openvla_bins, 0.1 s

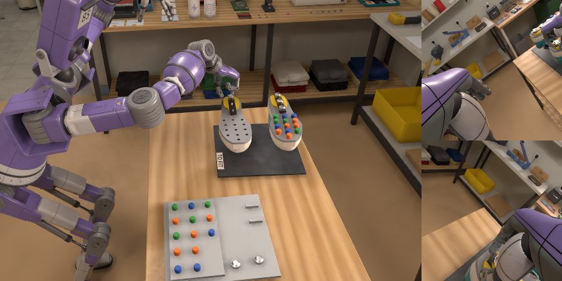R 58 -173 1460, 2 80 60, 90 -28 35, 14, tips 15 28 124, 15 69 126, 6 43 74, -10 40 66. L -216 -476 1550, 1 80 60, -99 7 -7, 96, tips 15 12 123, 21 -106 124, 4 -106 125, -13 -107 122. Base. Camera 911, -1 -80 -60

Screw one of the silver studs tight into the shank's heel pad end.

133 132 123 128 128 128 42 127 126 129 128 128 128 128 128 128 128 128 128 128 128 128 128 128 128 255 128 128 128 128 128 128 128 128 128 128 128 128 128 128 128
